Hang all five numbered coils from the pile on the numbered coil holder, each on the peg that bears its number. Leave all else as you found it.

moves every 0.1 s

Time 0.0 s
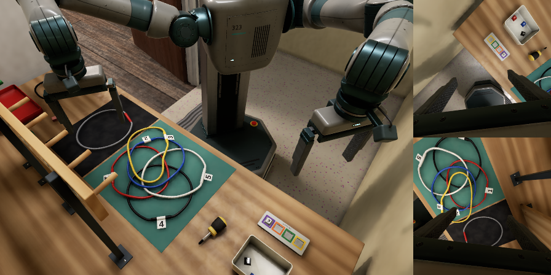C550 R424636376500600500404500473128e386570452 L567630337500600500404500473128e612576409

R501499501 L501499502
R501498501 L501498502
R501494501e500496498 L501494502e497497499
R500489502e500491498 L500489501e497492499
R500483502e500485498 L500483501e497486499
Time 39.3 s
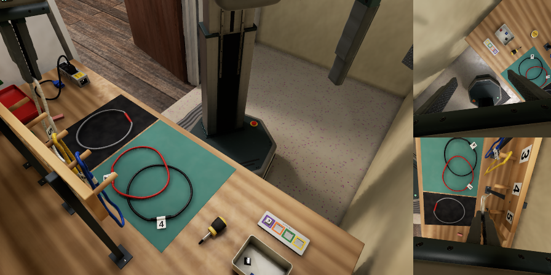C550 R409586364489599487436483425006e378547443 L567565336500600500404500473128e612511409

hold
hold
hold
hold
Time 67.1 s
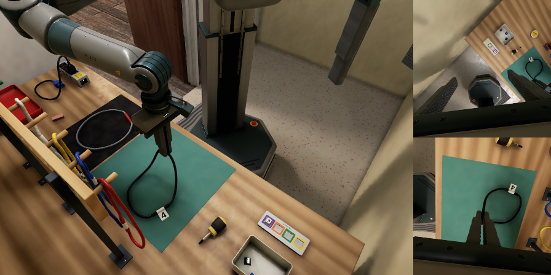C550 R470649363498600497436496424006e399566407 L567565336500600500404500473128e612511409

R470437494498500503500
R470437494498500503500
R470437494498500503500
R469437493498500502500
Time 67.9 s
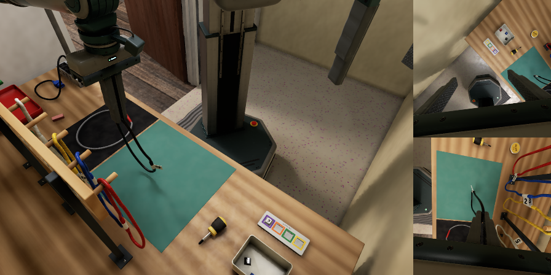C550 R450611358493599492436489424006e389553418 L567565336500600500404500473128e612511409

R456447490497501503500
R453452490497501503500
R451457490497500503500
R456466491
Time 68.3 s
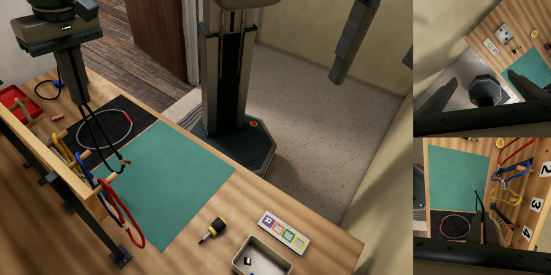C550 R433592354490599488436485425006e386549424 L567565336500600500404500473128e612511409

R465476493498500502500
R479486496
hold
hold
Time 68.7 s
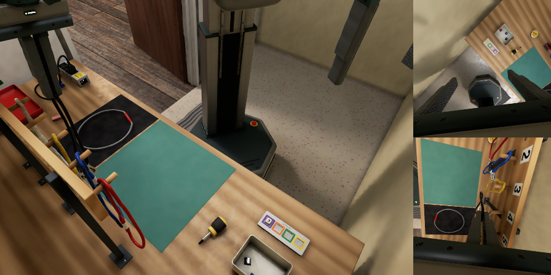C550 R423587352489599487436483425006e384548426 L567565336500600500404500473128e612511409

hold
hold
hold
hold
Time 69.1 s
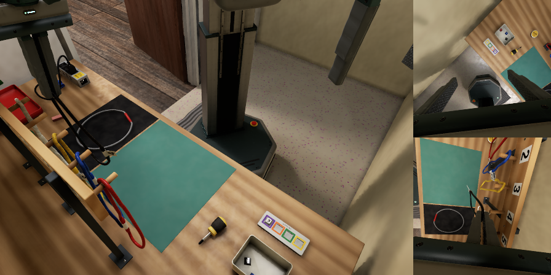C550 R423587352489598487436483425006e384548426 L567565336500600500404500473128e612511409

hold
hold
hold
hold
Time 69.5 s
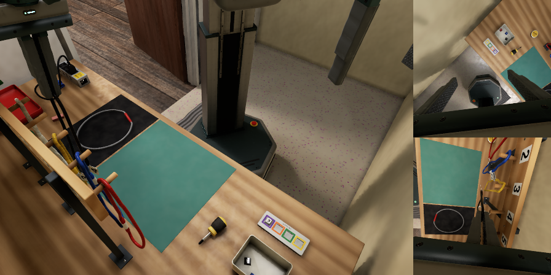C550 R423587352489598487436483425006e384548426 L567565336500600500404500473128e612511409

hold
hold
hold
hold
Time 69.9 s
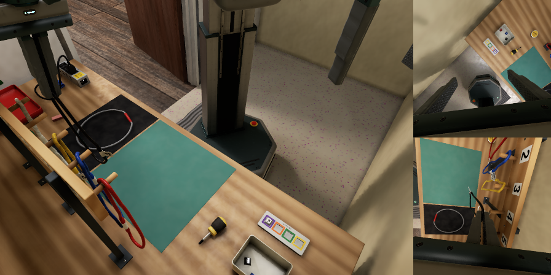C550 R423587352489598487436483425006e384548426 L567565336500600500404500473128e612511409

hold
hold
hold
hold
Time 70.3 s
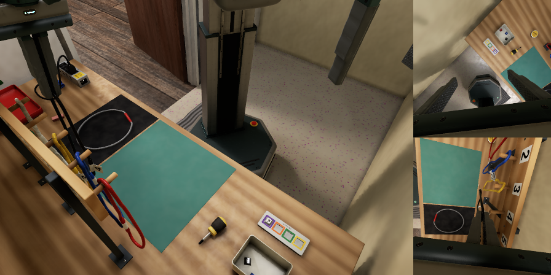C550 R423587352489598487436483425006e384548426 L567565336500600500404500473128e612511409

hold
hold
hold
hold
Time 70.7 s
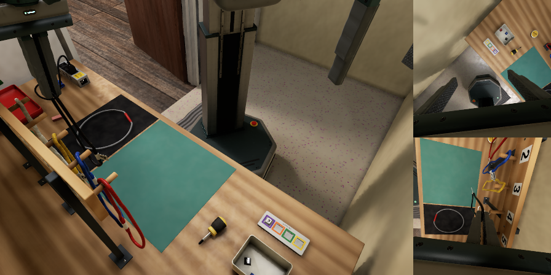C550 R423587352489598487436483425006e384548426 L567565336500600500404500473128e612511409

hold
hold
hold
hold
